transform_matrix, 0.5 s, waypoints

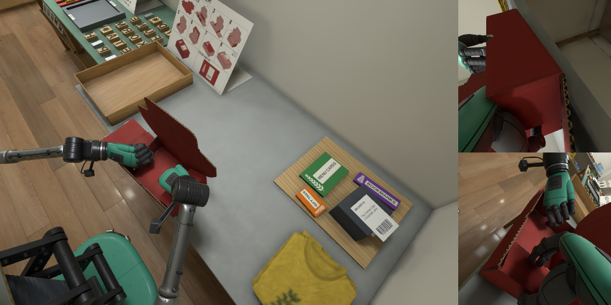R 503 -70 63, 18 1 -98, -15 99 -2, 50, tips 15 12 125, 24 77 125, 6 76 125, -10 40 66, -21 39 60. L 520 128 43, 90 15 -40, -17 99 -1, 0, tips 19 -36 107, 19 -50 108, 6 -45 62, -10 -43 56, -22 -42 51. Base. Camera 422 -355 734, 37 37 -85, 76 -65 4
right matrix: -0.972 -0.149 0.184 0.503 -0.150 0.989 0.008 -0.070 -0.183 -0.020 -0.983 0.063; gripper: 0.050; thumb: 0.015 0.012 0.125; index: 0.024 0.077 0.125; middle: 0.006 0.076 0.125; ring: -0.010 0.040 0.066; little: -0.021 0.039 0.060
left matrix: -0.395 -0.172 0.902 0.520 -0.075 0.985 0.155 0.128 -0.915 -0.007 -0.402 0.043; gripper: 0.000; thumb: 0.019 -0.036 0.107; index: 0.019 -0.050 0.108; middle: 0.006 -0.045 0.062; ring: -0.010 -0.043 0.056; little: -0.022 -0.042 0.051
base: 0.000 0.000 0.000

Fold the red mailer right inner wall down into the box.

right matrix: -0.907 -0.014 0.422 0.503 -0.139 0.954 -0.266 -0.076 -0.398 -0.299 -0.867 0.048; gripper: 0.043; thumb: 0.015 0.011 0.125; index: 0.023 0.072 0.126; middle: 0.006 0.066 0.125; ring: -0.010 0.040 0.067; little: -0.021 0.038 0.059
left matrix: -0.395 -0.171 0.903 0.521 -0.074 0.985 0.154 0.127 -0.916 -0.006 -0.402 0.039; gripper: 0.001; thumb: 0.023 -0.057 0.094; index: 0.024 -0.030 0.089; little: -0.021 -0.041 0.052
